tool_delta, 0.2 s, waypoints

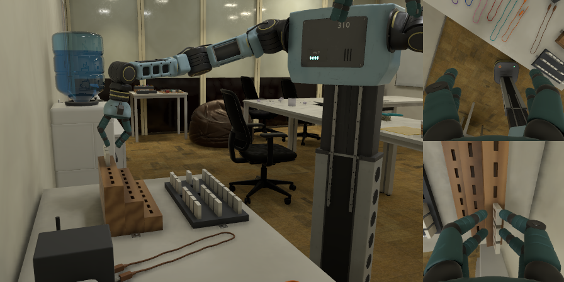R -312 247 1163, -17 98 -6, -93 -18 -33, 18, tips 19 -17 130, 19 17 131, -19 17 131, -19 -18 131. L 295 -93 711, 0 100 0, -77 0 64, 112, tips 19 66 131, 19 -66 131, -19 -66 131, -19 66 131. Base. Camera 468, 0 20 98, 100 -1 0

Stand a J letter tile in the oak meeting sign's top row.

R519407493501500500501t500500500i500501500m500500500r500501500 L500500500500500500500 B500500500
